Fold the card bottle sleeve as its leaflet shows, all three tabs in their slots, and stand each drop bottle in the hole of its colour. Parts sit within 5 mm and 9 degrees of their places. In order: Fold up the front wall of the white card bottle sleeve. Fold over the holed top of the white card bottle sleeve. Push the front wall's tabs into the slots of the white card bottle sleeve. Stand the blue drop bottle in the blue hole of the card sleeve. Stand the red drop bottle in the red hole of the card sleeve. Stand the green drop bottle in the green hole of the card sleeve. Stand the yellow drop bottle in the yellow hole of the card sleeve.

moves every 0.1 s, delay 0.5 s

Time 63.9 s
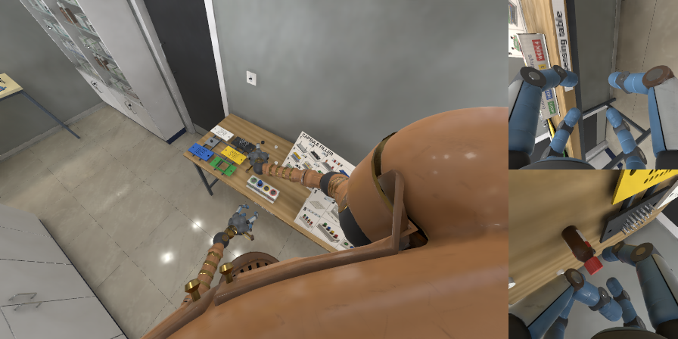C557 R505743439497558582498418558000t500534622i530500680m500545679r469500680e581651327 L492767334547557567534558426069t500544679i545500678m500455679r456500679e438674199 E475557

Ri488500495r511500496
Rr512500495
hold
hold
R500487499t500500499
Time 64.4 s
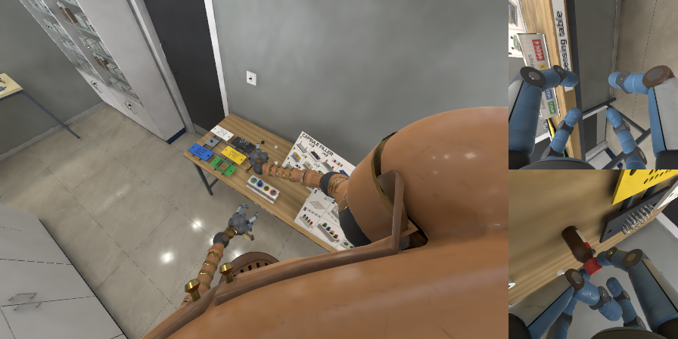C557 R505743439497558582498418558000t500534622i520500680m500545679r480500679e581651327 L492767334547557567534558426069t500544679i545500678m500455679r456500679e438674199 E475557

R500475499
R500468499e514491505
R500468495501501500500e514491504
R505475480500505500500e513500492
R509483464500509500500e511510479
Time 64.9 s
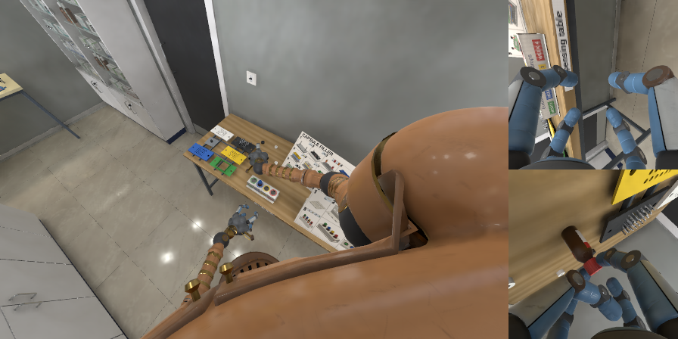C557 R505743439497558582498418558000t500534622i519500680m500545679r481500680e581651327 L492767334547557567534558426069t500544679i545500678m500455679r456500679e438674199 E475557

R513488455501512500500e508515472
R514491450501513500500e505516470
R514493449500513499500e503515471
R514494450500513499500e500514472
R514494451501514499500e499513474
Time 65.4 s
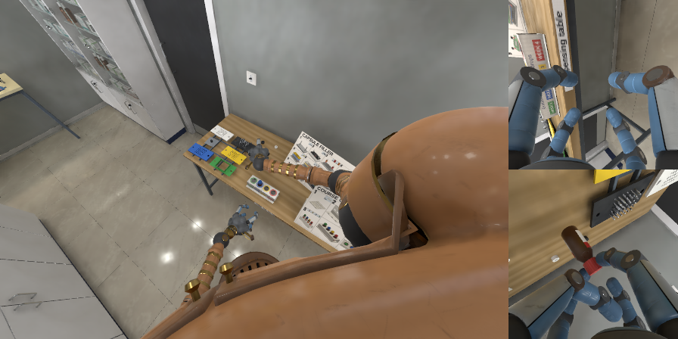C557 R507729435499558582500418558000t500534621i519499680m500545679r481500680e589649326 L492768334547557567534558426069t500544679i545500678m500455679r456500679e438674199 E475557

R513493450501514499500
R513493450500514499500
R514493450500514499500
R514494450500514499500
R514494450500514499500
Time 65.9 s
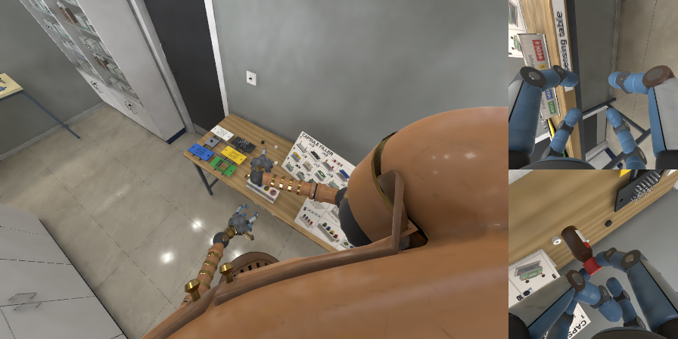C557 R515724409517558580513418556000t500534621i519499680m500545679r481500680e594656310 L492767335547557567534558426069t500544679i545500678m500455679r456500679e438675200 E475557

R513495454500513499500
R511499461500511499500
R506508475500508499500e495502499
R502517488e494500509
R501520496e494501507
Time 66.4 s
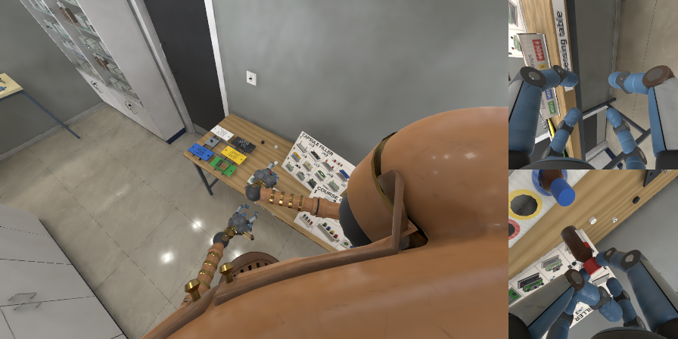C557 R524720381535558574526418551000t500534621i519499680m500545679r481500680e596660298 L492767335547557567534558426069t500544679i545500678m500455679r456500679e438675200 E475557

R501518499e494502502
R500510498
R499502498
hold
hold
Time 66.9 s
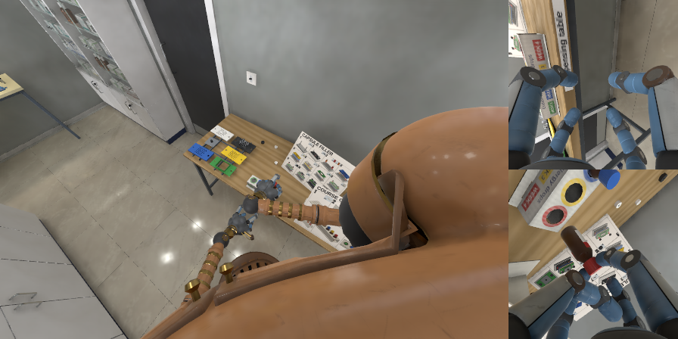C557 R529723365547557568533418547000t500534621i519499680m500545679r481500680e596661295 L492767335547557567534558426069t500544679i545500678m500455679r456500679e438675200 E475557

R498500497
R497501495
R497501496
R499502498
R499504498
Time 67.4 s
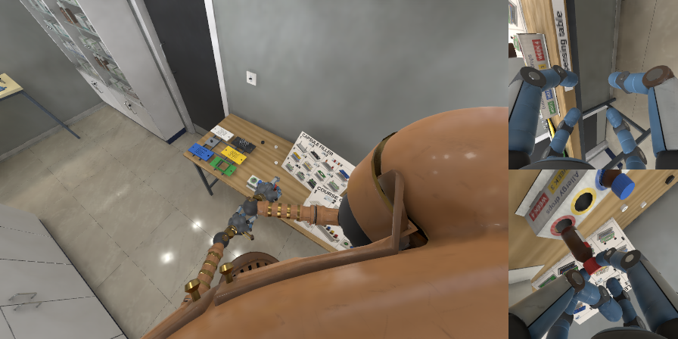C557 R530728365547557567533418547000t500534621i519499680m500545679r481500680e595662296 L492767335547557567534558426069t500544679i545500678m500455679r456500679e438675200 E475557

R499507498
R500510499
R500512499
R500514498
R500515499
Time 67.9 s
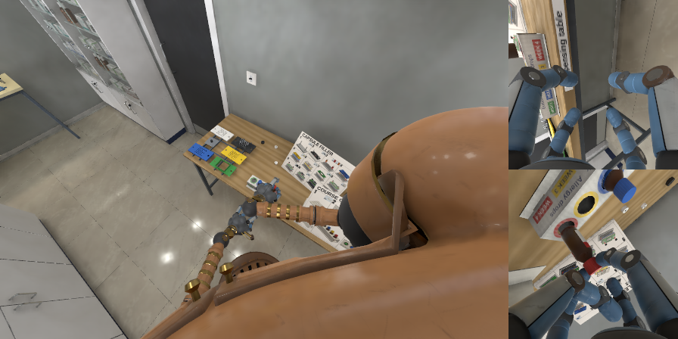C557 R529729364547557567533418547000t500534621i519499680m500545679r481500680e594662295 L492767335547557567534558426069t500544679i545500678m500455679r456500679e438675200 E475557

R499515499
R499513498
R500508499
R500504499
R500498498500500500500
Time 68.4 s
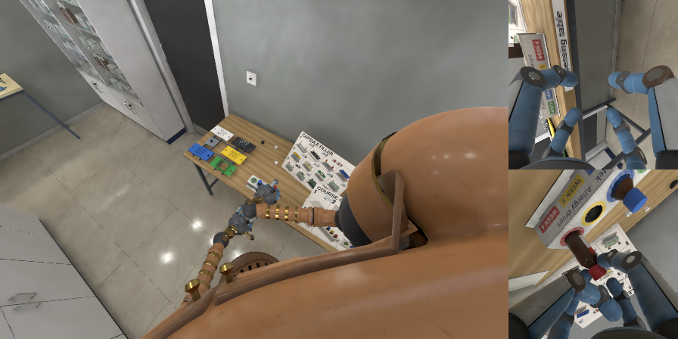C557 R529735364547557567533418546000t500534621i519503680m500545679r481503680e592663295 L492767335547557567534558426069t500544679i545500678m500455679r456500679e438675200 E475557

hold
hold
hold
hold
Ri507500501r493500501
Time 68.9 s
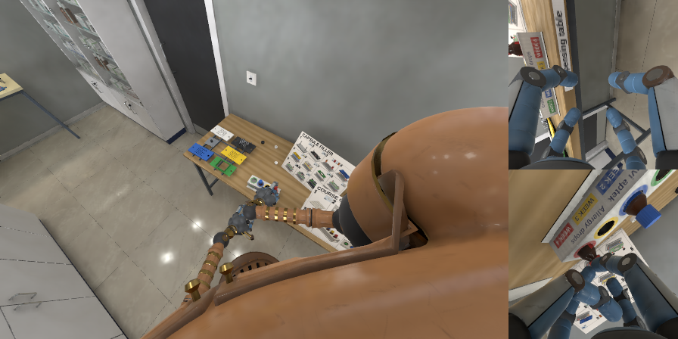C557 R529741364547557567533418547000t500534621i510500675m500545679r491500675e590664294 L492767335547557567534558426069t500544679i545500678m500455679r456500679e438675200 E475557

hold
Rt500500501i507500501r493500501
Ri507500500r493500500
Ri507500500r493500500
Ri508500501r492500500
Ri510500502r490500502
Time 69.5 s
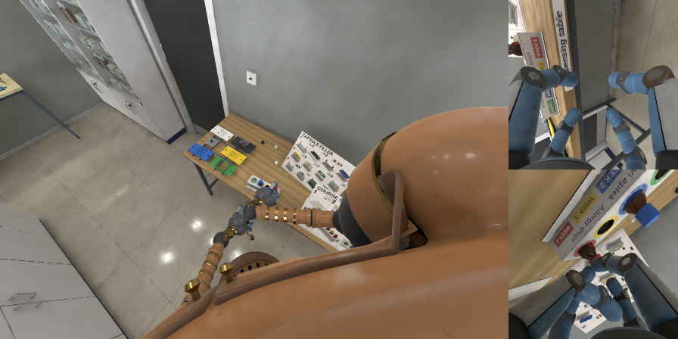C557 R529741363547557567533418547000t500534621i510500675m500545679r491500675e590664294 L492767335547557567534558426069t500544679i545500678m500455679r456500679e438675200 E475557

Ri511500502r489500502
Ri510500502r488500503
Rt500500499r492500502
Ri504500501
hold
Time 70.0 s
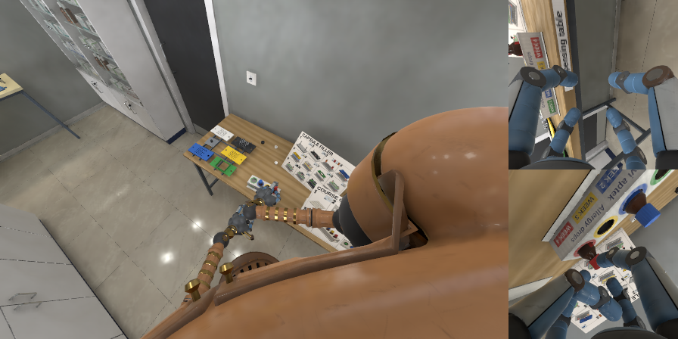C557 R529741363547557567533418547000t500534622i522500676m500545679r480500676e590664294 L492767335547557567534558426069t500544679i545500678m500455679r456500679e438675200 E475557

R500499500499500500500
R504500505495499504500
R509502511490498507500
R511503514488498509500e524485511
R510502513488498509500e524483518
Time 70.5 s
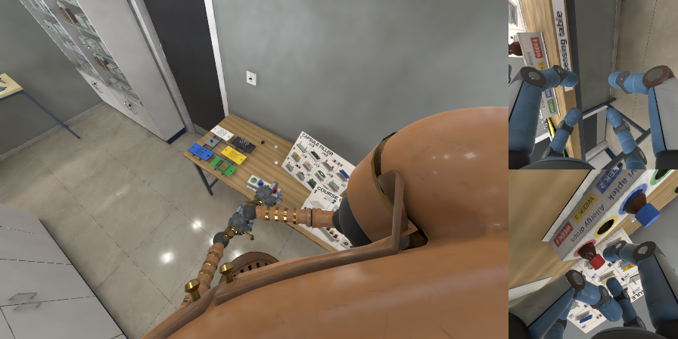C557 R529741363547557567533418547000t500534621i534500678m500545679r466500679e590664294 L492767335547557567534558426069t500544679i545500678m500455679r456500679e438675200 E475557

R506500508e515488513
R501499502498499502500
hold
hold
hold
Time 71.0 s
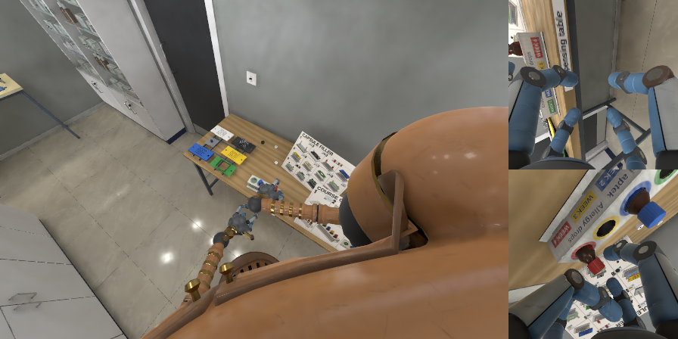C557 R532742367541569560539428557000t500534621i535500679m500545679r466500679e597660297 L492767335547557567534558426069t500544679i545500678m500455679r456500679e438675200 E475557

hold
R501500499
hold
hold
hold
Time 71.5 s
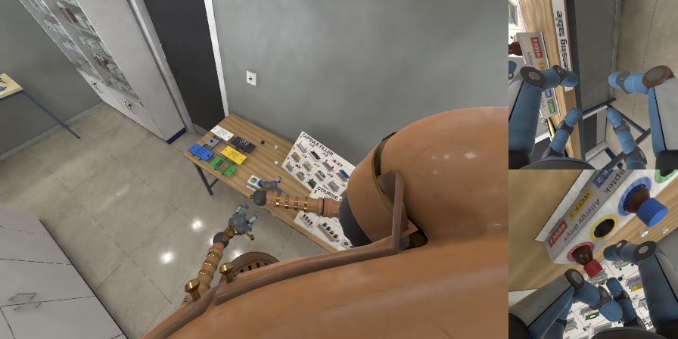C557 R533743369536575556541433562000t500534621i535500679m500545679r466500679e601657300 L492767335547557567534558426069t500544679i545500678m500455679r456500679e438675200 E475557

Ri493500501r507500501
hold
Ri493500500r507500500
Ri493500500r507500500
Rt500500501i493500500r508500500
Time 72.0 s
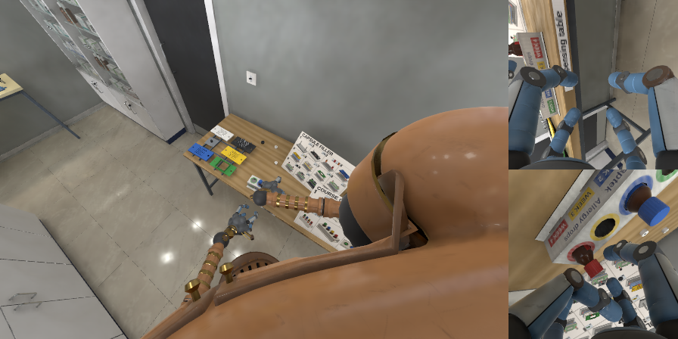C557 R533743369536575556541433562000t500534621i535500679m500545679r466500679e601657300 L492767335547557567534558426069t500544679i545500678m500455679r456500679e438675200 E475557

Ri492500499r508500499
Ri490500498r510500497
Ri489500497r511500496
Ri489500496r511500496
Ri488500495r511500496
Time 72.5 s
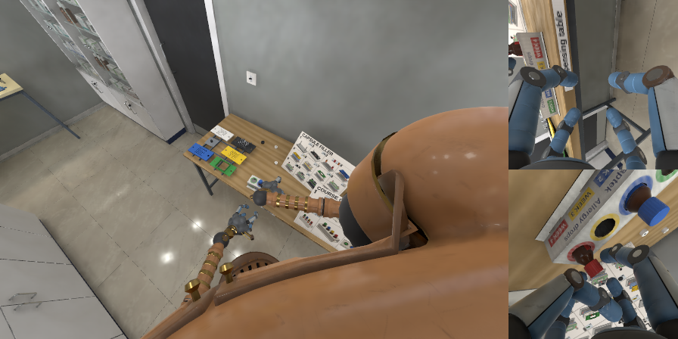C557 R533743369536575556541433562000t500534621i527500680m500545679r473500680e601657300 L492767335547557567534558426069t500544679i545500678m500455679r456500679e438675200 E475557

Ri488500495r512499495
R500499499
R500499498501500499500t500500499
R499500497505500496500
R497500495510500493500
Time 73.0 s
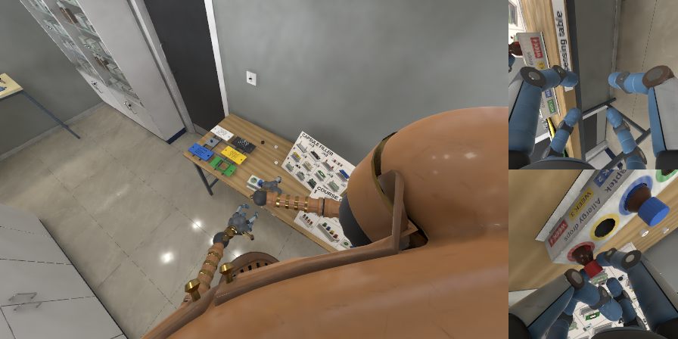C557 R533743369536575556541433562000t500534622i519500680m500545679r481500680e601657300 L492767335547557567534558426069t500544679i545500678m500455679r456500679e438675200 E475557

R496501493512500492500
R495501493512500492500
R497502495508500495500
hold
R500501499
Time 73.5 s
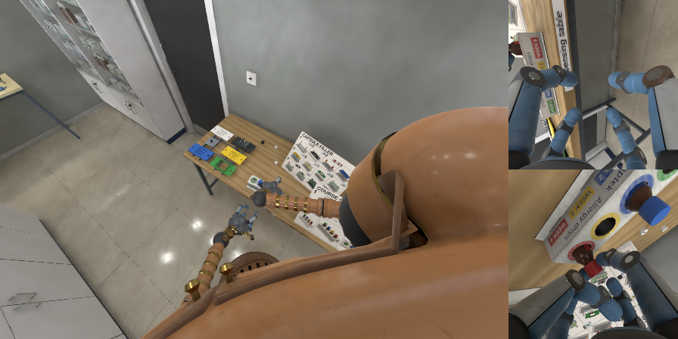C557 R533743369538572558539430560000t500534621i519500680m500545679r481500680e600657300 L492767335547557567534558426069t500544679i545500678m500455679r456500679e438675200 E475557

hold
hold
Ri507500500r493500500
hold
Ri507500500r493500500
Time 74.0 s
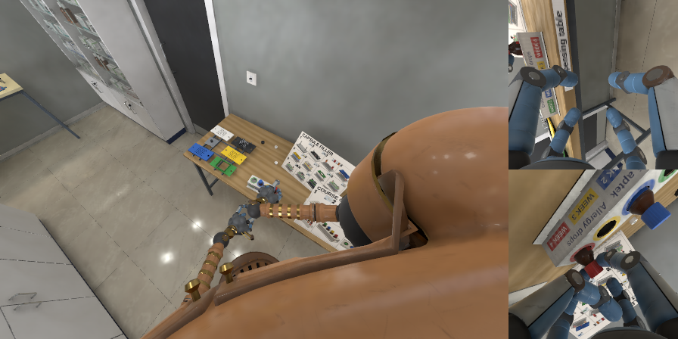C557 R532743367545557569531418548000t500534621i519501680m500545679r481501680e594661300 L492767335547557567534558426069t500544679i545500678m500455679r456500679e438675200 E475557

Ri507499500r493500500
Ri507499499r493499499
Ri507499499r493499499
Ri506499499r494499499
Rr496500500
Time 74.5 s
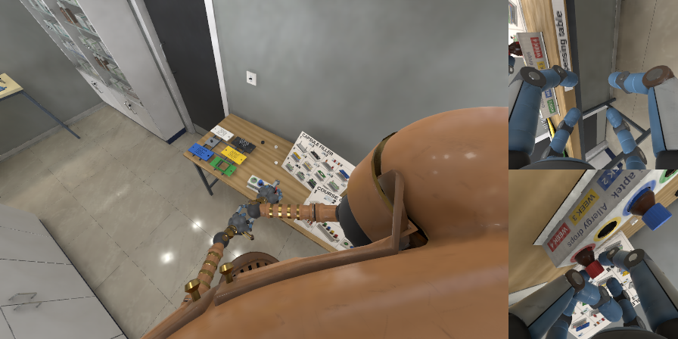C557 R532744367545557569531418548000t500534621i524502680m500545679r476501680e594661300 L492767335547557567534558426069t500544679i545500678m500455679r456500679e438675200 E475557

Rr497500500
hold
hold
hold
R499487499 L488498497500497500500
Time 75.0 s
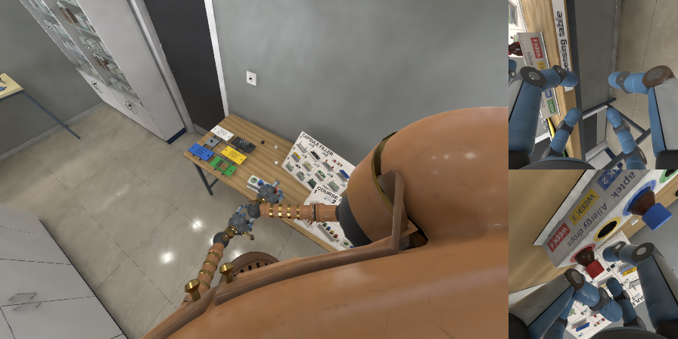C557 R532744368545557569531418548000t500534621i533500679m500545679r467500679e594661300 L492767335547557567534558426069t500544679i545500678m500455679r456500679e438675200 E475557

R499474499 L475498495500495500500
R500463501499496500500 L464498493500493500500
R500456505497491501500 L456497492501490500500
R500451508496487502500 L452496490501489500500
R499449510496485502500 L451496489500489500500
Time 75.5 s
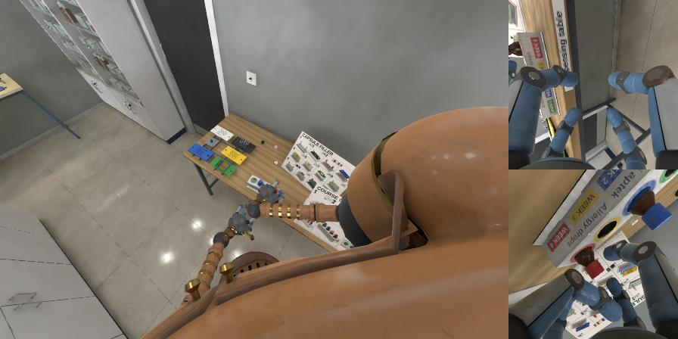C557 R532743367545558569531418548000t500534621i534500679m500545679r465500679e594661300 L491767335547557567535558426069t500545679i545500678m500455679r456500679e438675200 E475557

R498448512495485502500 L451497487500489500500
R497448513494485501500 L451497484501489500500
R495449513494485501500 L452497479501488500500
R494449513495485501500e525463519 L453497477500488500500
R495452513495486501500e522463519 L454496476500489500500
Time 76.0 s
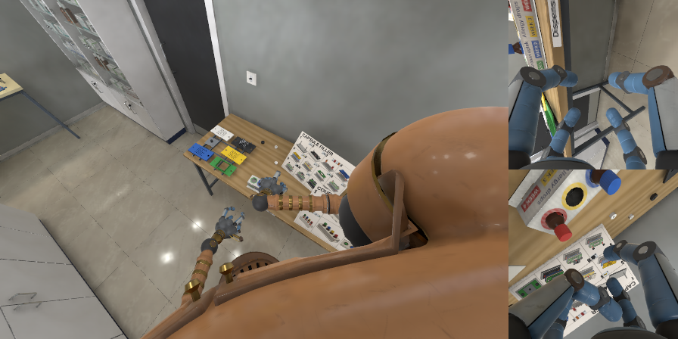C557 R532720370532562572525422557000t500534621i534500679m500545679r465500679e606652306 L468766331535557574547558433069t500545679i545500678m500455679r456500679e437673190 E475557

R496457512496487501500e518465516 L455497475501489500500
R496466509497490501500 L457497473501489501500
R496475506497493501500 L459497470500489501500
R498486502 L460497467500489500500
R499495500500499500500 L461497464501489500500
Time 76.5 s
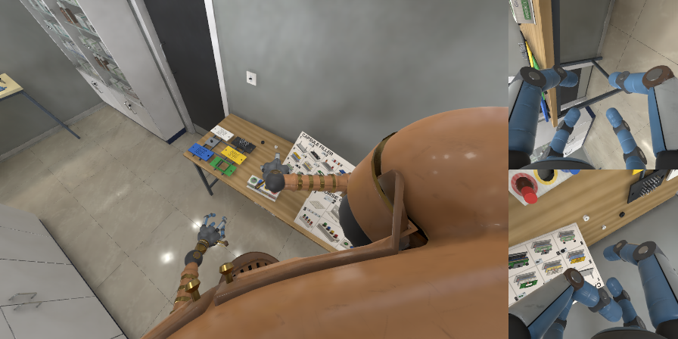C557 R528693378510571570508429570000t500534621i534500679m500545679r465500679e623632316 L441764321519558580560557444069t500545679i545500678m500455679r456500679e437669178 E475557

R499499499 L463497464501489500500
L464497464500489500500
L470497466500490501500
L475497468501491501500
L478498467501492500500e456479478
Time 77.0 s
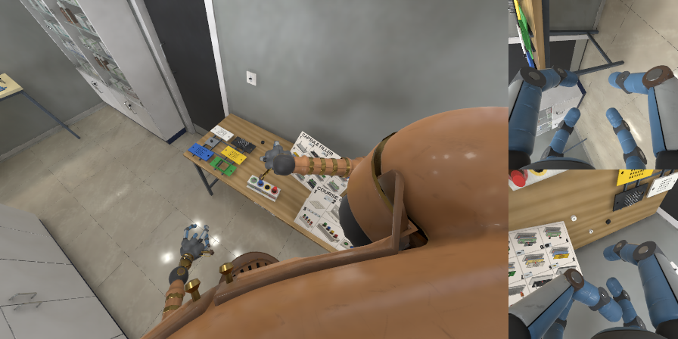C557 R527679382500574567499433574000t500534621i534500679m500545679r465500679e629619321 L417763304502558582570558458069t500545679i545500678m500455679r456500679e437664165 E475557

L477498464500492500500e456477479
L476496463501491500500e466477481
L477498461500491501500e477479482
L480497463500492501500
L484498470501493500500
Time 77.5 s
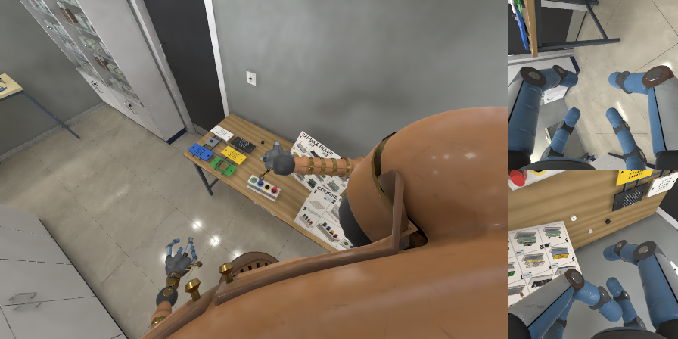C557 R526679382500574567499433574000t500534621i534500679m500545679r465500679e629619321 L400761285486558581577558472069t500545679i545500678m500455679r456500679e431656152 E475557

L488499479501495500500
L494499489500497500500
hold
L501500499
hold
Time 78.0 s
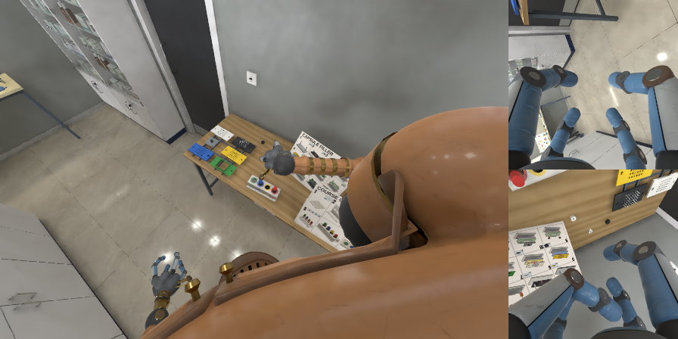C557 R527679382500574567499433574000t500534621i534500679m500545679r465500679e630619322 L387760265474557578580558484069t500545679i545500678m500455679r456500679e415644141 E475557

hold
B500499495
B499498485
B498498474
B497497464
B496495455
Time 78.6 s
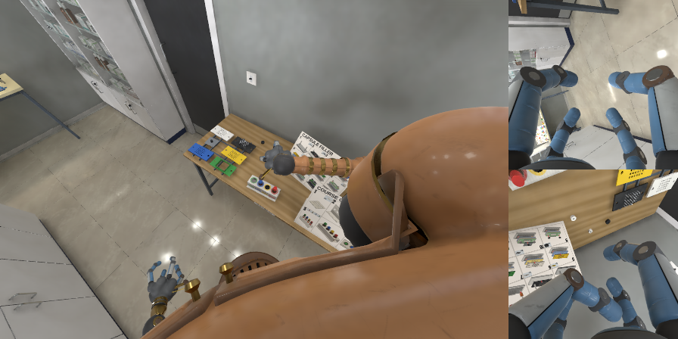C557 R527679382500574567499433574000t500534621i534500679m500545679r465500679e629619321 L385760261471557577581558487069t500545679i545500678m500455679r456500679e414641139 E475557

B496494446
B495494439
B494493433
B494493428
B494493425
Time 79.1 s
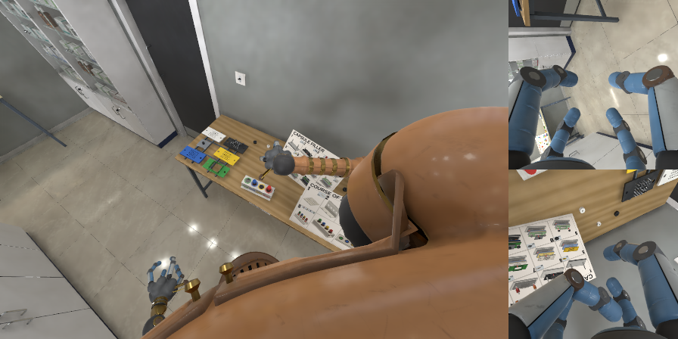C557 R527679382500574567499433574000t500534621i534500679m500545679r465500679e630620321 L385760261471557577581558487069t500545679i545500678m500455679r456500679e414641138 E475557

B494492423
B494492422
B494492423
B494493426
B494493431
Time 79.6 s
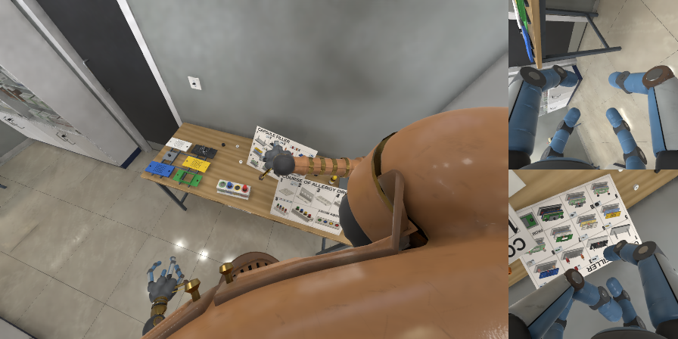C557 R527679382500574567499433574000t500534621i534500679m500545679r465500679e630619321 L385760261471557577581558487069t500545679i545500678m500455679r456500679e414641138 E475557

R500499498 B495493436
B496494443
B496495451
B497496460
B498497469
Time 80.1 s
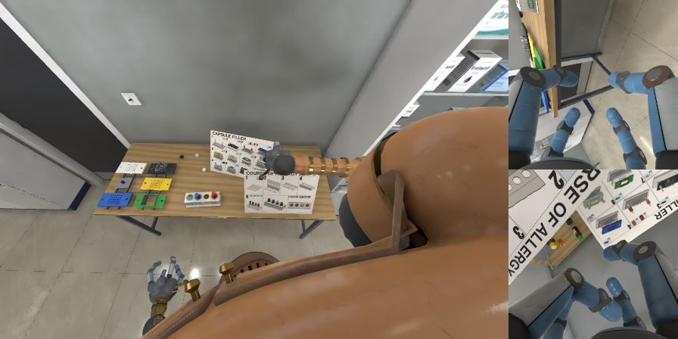C557 R527679382500574567499433574000t500534621i534500679m500545679r465500679e629619321 L385760261471557577581558487069t500545679i545500678m500455679r456500679e414641138 E475557

B498498479
B499499490
hold
hold
hold
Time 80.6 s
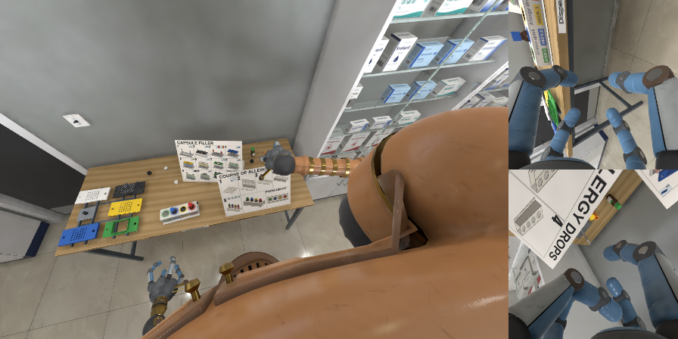C557 R527679382499574567499433574000t500534621i534500679m500545679r465500679e629619321 L385760261471557577581558487069t500545679i545500678m500455679r456500679e414642139 E475557

hold
hold
hold
hold
E504500
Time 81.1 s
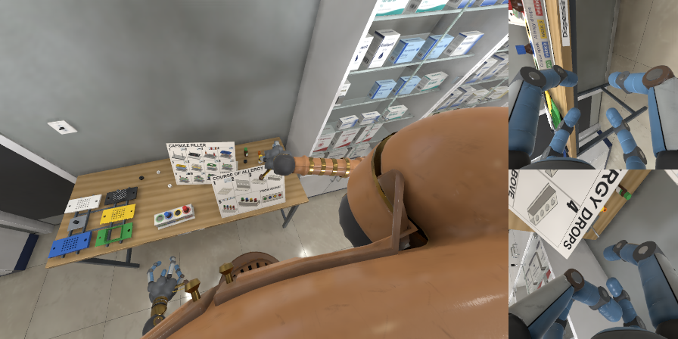C557 R527679382500574567499433574000t500534621i534500679m500545679r465500679e630619321 L385760261471557577581558487069t500545679i545500678m500455679r456500679e414642139 E475557

E524497
E554494
E582490
E595489
E587490
E560493
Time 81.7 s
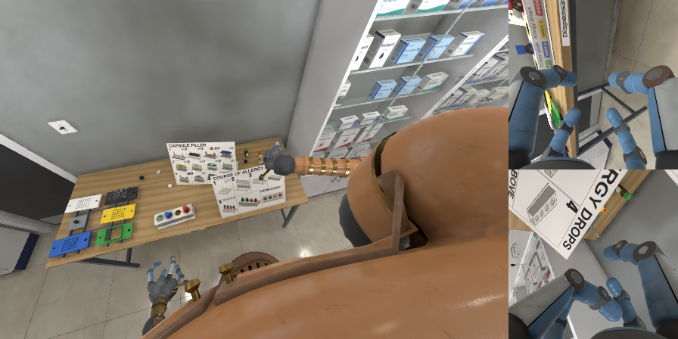C557 R527679382500574567500433574000t500534621i534500679m500545679r465500679e630619321 L385760261471557577581558487069t500545679i545500678m500455679r456500679e414642139 E475557

hold
hold
hold
hold
hold
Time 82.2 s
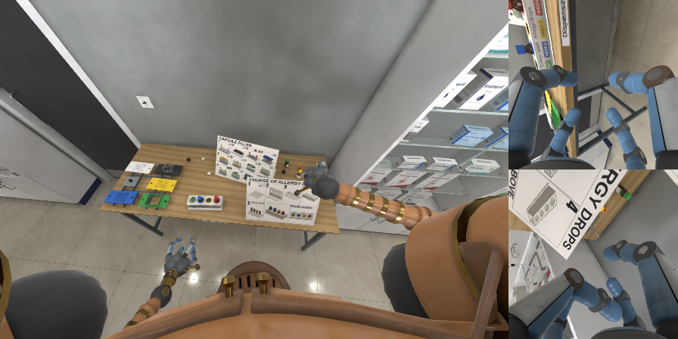C554 R584680360526574562528433569000t500534621i534500679m500545679r465500679e655620264 L406761303503557582569558457069t500545679i545500678m500455679r456500679e386642178 E498554

hold
R500503509500498500500
R500506521499495500500
R500510532498493500500
R501513539499492501500e501492524
R501516543499490501500e501490526
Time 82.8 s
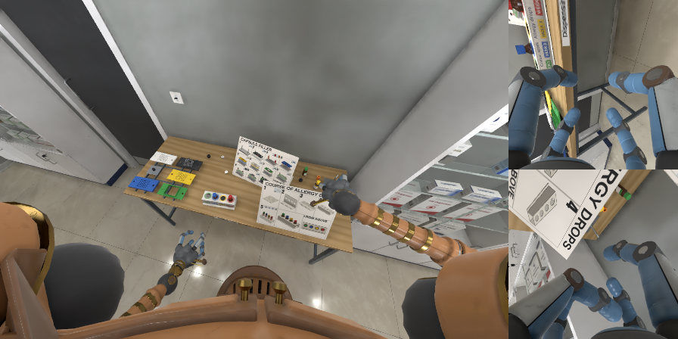C554 R598680349532574559535433565000t500534621i534500679m500545679r465500679e658621246 L415761312512557581564558450069t500545679i545500678m500455679r456500679e381643191 E504554

R501518544498489501500e499490527
R500519543498489501500e498490528
R500521542499488501500e497491528
R500523541499488501500e496491528
R501525540499487501500
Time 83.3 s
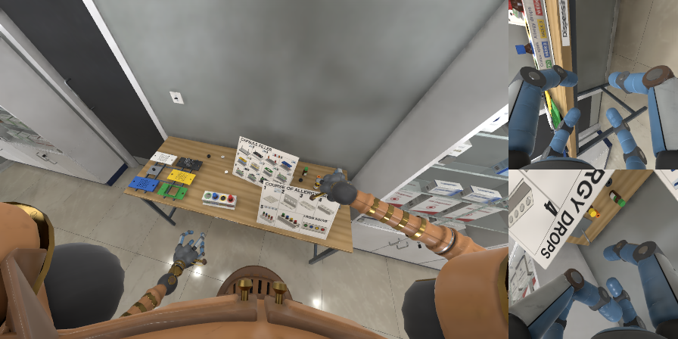C554 R598685363527576560529434570000t500534621i534500679m500545679r465500679e658619255 L415761312512557581564558450069t500545679i545500678m500455679r456500679e381643191 E504554

R500527539499487501500
R499529537498487501500
R499532535498486501500e488489536
R499534532498485501500e485488538
R499534528498486501500e482490537
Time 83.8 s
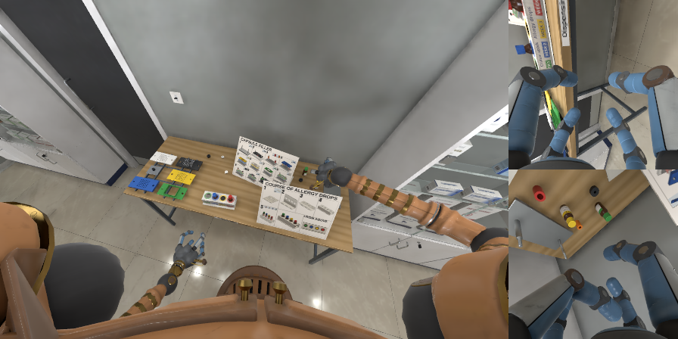C554 R597698388514578561514438577000t500534621i534500679m500545679r465500679e656614271 L415761312512557581564558450069t500545679i545500678m500455679r456500679e381643191 E504554

R499531524499488501500e480491536
R499525517499490501500e482492530
R499517511499492500500e485493524
R500508505500496500500e491496514
Re497498505
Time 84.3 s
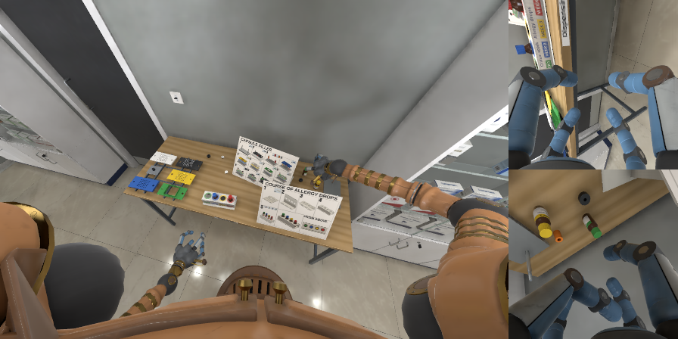C554 R596716408497581559495441581000t500534621i534500679m500545679r465500679e649610290 L415761312512557581564558450069t500545679i545500678m500455679r456500679e381643191 E504554

hold
hold
R499508505
R498517512
R496520515
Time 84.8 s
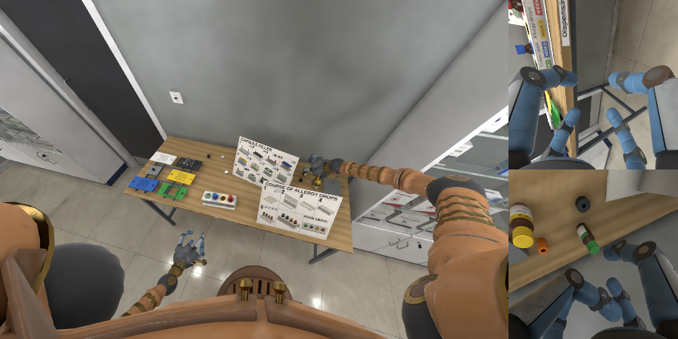C554 R595728417487582556482443580000t500534621i534500679m500545679r465500679e640606304 L415761311512557581564558450069t500545679i545500678m500455679r456500679e381642190 E504554

R497520515
R497519513
R498516511
R498514509e479512510
R498512508e481515506
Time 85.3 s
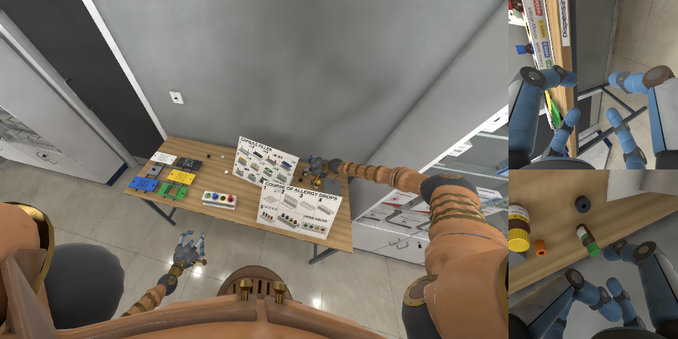C554 R595732420487582556482443580000t500534621i534500679m500545679r465500679e636608307 L415761312512557581564558450069t500545679i545500678m500455679r456500679e381643191 E504554

R498507504e488510503
hold
R500499499
hold
hold
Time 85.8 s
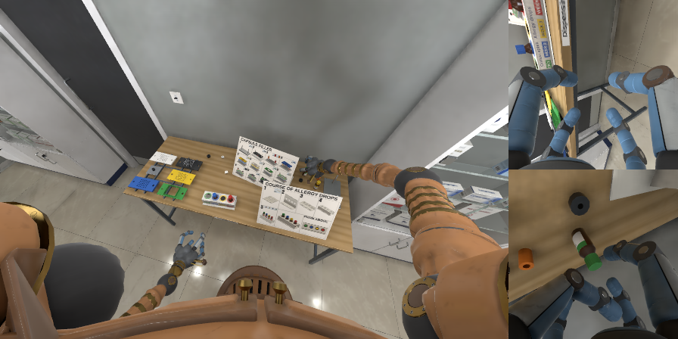C554 R594742428487582556482443580000t500534621i534500679m500545679r465500679e624613315 L415761311512557581564558450069t500545679i545500678m500455679r456500679e381642190 E504554

Ri493500501r507500501
hold
Ri493500500r507500500
Ri493500500r507500500
Ri492500500r507500500
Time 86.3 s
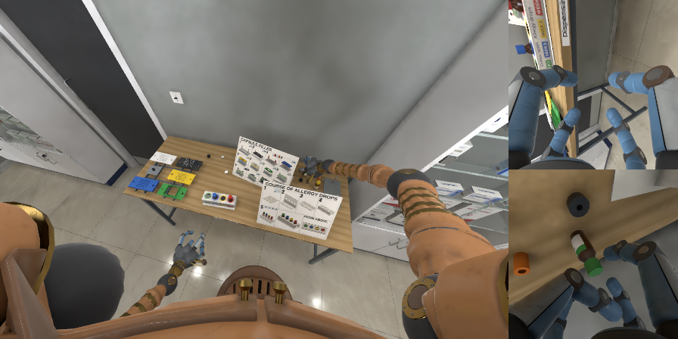C554 R593744429487582556482443580000t500534621i534500679m500545679r465500679e621615316 L415761312512557581564558450069t500545679i545500678m500455679r456500679e381642190 E504554

Ri492500499r508500499
Ri490500497r510500498
Ri489500496r511500497
Ri489500496r510500497
Ri489500496r512499495
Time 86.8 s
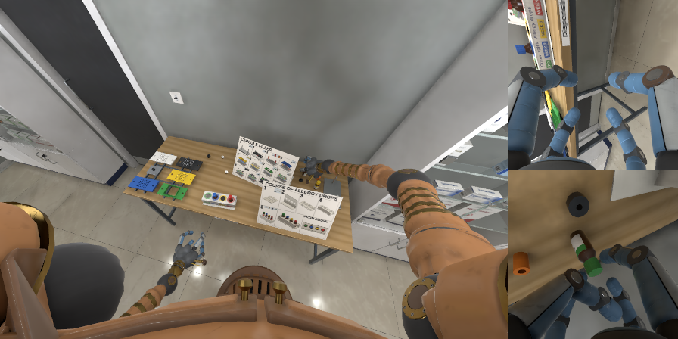C554 R593744429487582556482443580000t500534621i526500680m500545679r474500680e621615316 L415761312512557581564558450069t500545679i545500678m500455679r456500679e381642190 E504554

Ri488500495r512499495
hold
R500498498
R500488498
R500477499
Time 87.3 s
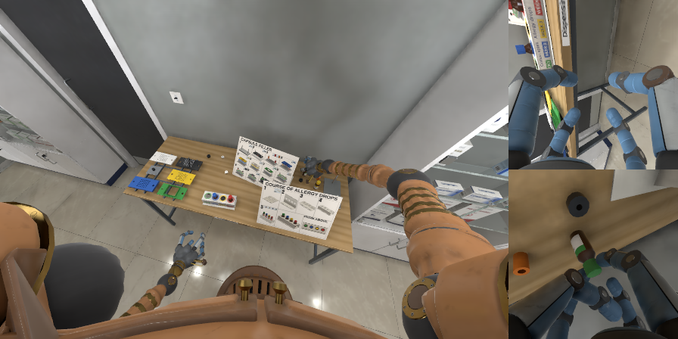C554 R593744429487582556482443580000t500534621i519500680m500545679r481501680e621615316 L415761312512557581564558450069t500545679i545500678m500455679r456500679e381642190 E504554

R500469498
R499466495
R498463486e526480488
R496460476
R494460469
